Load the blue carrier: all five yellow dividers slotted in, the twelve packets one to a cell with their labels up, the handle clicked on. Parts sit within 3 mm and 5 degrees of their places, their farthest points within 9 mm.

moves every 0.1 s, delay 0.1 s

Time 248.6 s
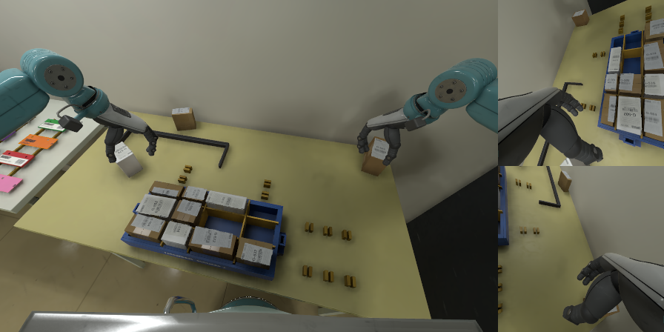C552 R590605338508596473472528592066t515507624i521588626m504588626e626553265 L428600336473594479426466442074t515498625i521409625m504409625e382557276 E501552

R536520533510524502500t500482499i500516499m500518500
R536520534510525501500t500487498i500512498m500513499
R535520534511525500500
R535520534511525499500
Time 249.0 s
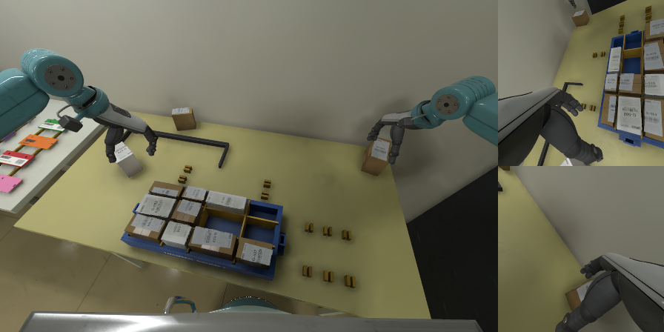C552 R606614353499599486507514599096t515489623i521605624m504606625e624557266 L428600336473594479426466442074t515498625i521409625m504409625e382557276 E501552

R534520533510525498500
R533519532510524497500
R527516527508520497500
R520513520506515497500
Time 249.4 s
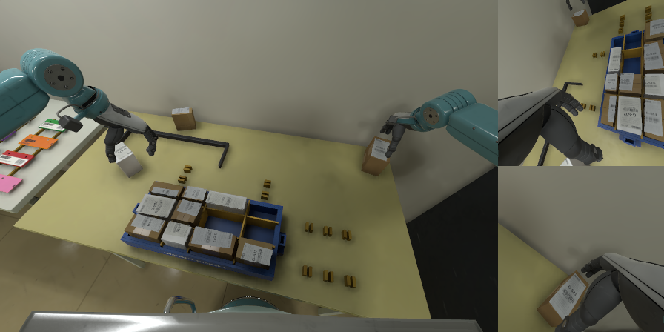C552 R620622366499600499540501592096t515488623i521606624m504606625e618562272 L428600336473594479426466442074t515498625i521409625m504409625e382557276 E501552

R511509512504508498500
R503507504
R500505501
R499504500500500499500
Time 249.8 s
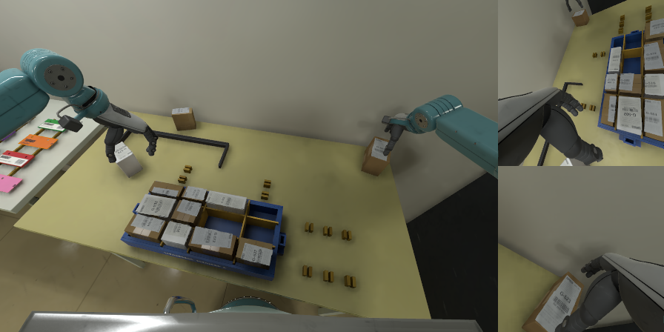C552 R623625369501600502546498589096t515488623i521606624m504606625e615564274 L428600336473594479426466442074t515498625i521409625m504409625e382557276 E501552

hold
R500501500
hold
hold
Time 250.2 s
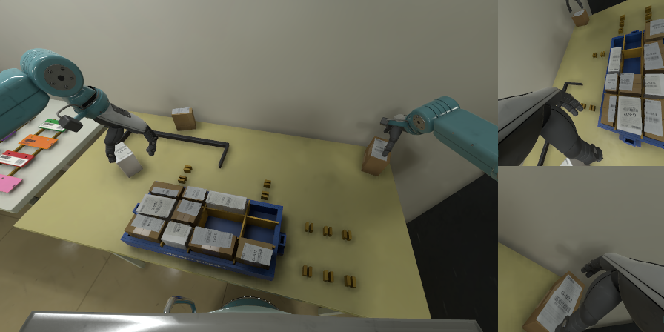C552 R623626369501600502546497589096t515488623i521606624m504606625e615564274 L428600336473594479426466442074t515498625i521409625m504409625e382557276 E501552

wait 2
Ri500501500
Rt500495499i500506498m500503499
Rt498487495i500514493m500510495
Rt500481489i500517489m500517490
Rt500481486i500517487m500518487
Rt501488489i500512488
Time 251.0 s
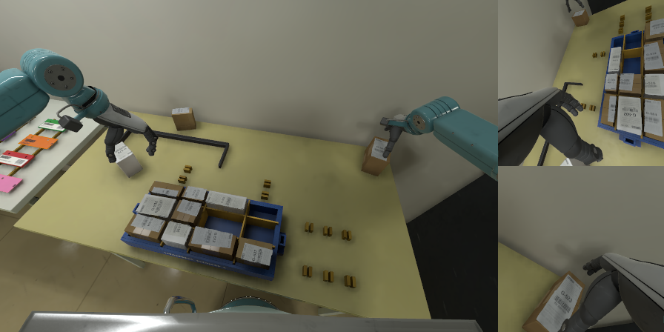C552 R623626369501600502546497589096t514472616i521620617m504619618e615564274 L428600336473594479426466442074t515498625i521409625m504409625e382557276 E501552

Rm500509492
Rt498498497
Rt499499499
R500503500t501503503i500496504m501495505
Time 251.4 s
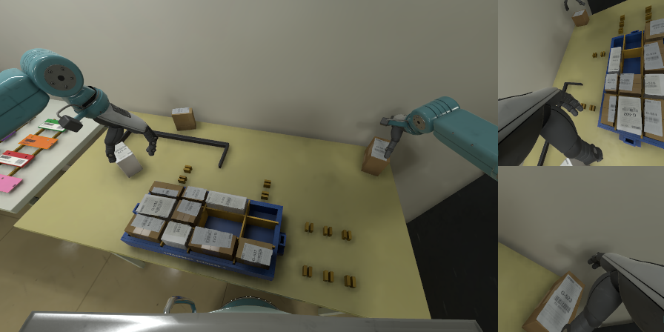C552 R623626369501600502546497589096t514464607i521629607m504630608e615564274 L428600336473594479426466442074t515498625i521409625m504409625e382557276 E501552

R499511500t502509507i500490508m501489509
R498518499t501506506i500499501m500499500e496504502
R499519499t500499498i500499500m500499500
R500514500t500501501i500496503m500496503
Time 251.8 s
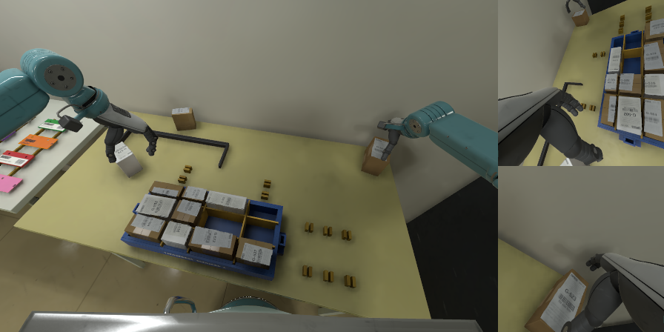C552 R622631369502600502546497589096t515470613i521625611m504625613e613566275 L428600336473594479426466442074t515498625i521409625m504409625e382557276 E501552

R500508500i500496504m500496504
R500502500i500496504m500495504
R500500500t500503502i500497503
Rt500503501i500498501
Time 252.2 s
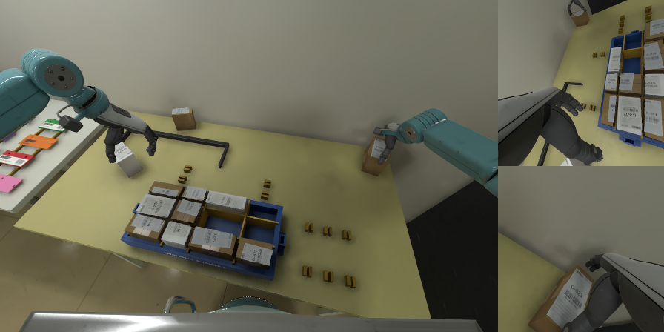C552 R622634369501600502546497589096t515471613i521621615m504621616e612567276 L428600336473594479426466442074t515498625i521409625m504409625e382557276 E501552

Rt500503502
Rt500499500i500496502m500498501
Rt500502501m500497502
Rt500505502i500496503m500495503
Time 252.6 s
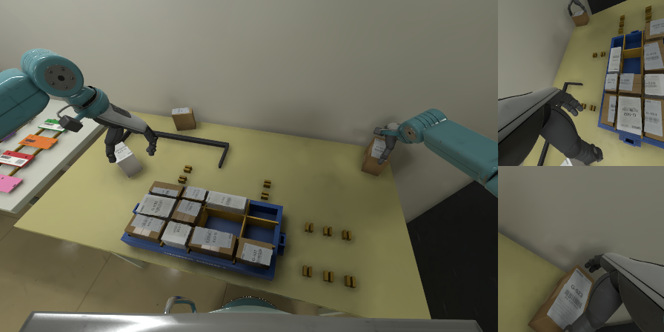C552 R622634369501600502546497589096t515473615i521617617m504619618e612567276 L428600336473594479426466442074t515498625i521409625m504409625e382557276 E501552

Rt500505503i500496503m500496503
Rt500504502i500496503m500496503
Rt500502502i500495503m500496503
Rt500503502i500494504m500495503
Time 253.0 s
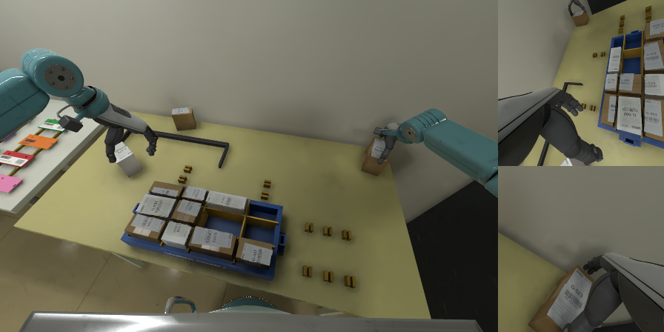C552 R622634369501600502546497589096t515479618i521613620m504614621e612567276 L428600336473594479426466442074t515498625i521409625m504409625e382557276 E501552

Ri500494504m500495503
Rt500503502i500494503m500495503
Rt500501500i500499500m500495501
Rm500494501
